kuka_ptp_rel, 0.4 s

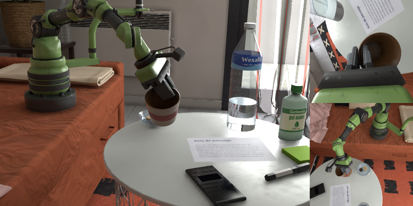R joints -9 67 50 22 58 122, 475 157 588, 23 50 -84, 55 -78 -31, 13. Camera 1236 -447 870, -77 56 -31, 59 81 1

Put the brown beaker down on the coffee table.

PTP_REL {A1 -0.71, A2 4.92, A3 -1.79, A4 -4.52, A5 -15.50, A6 0.89}
GRIP(0.3)
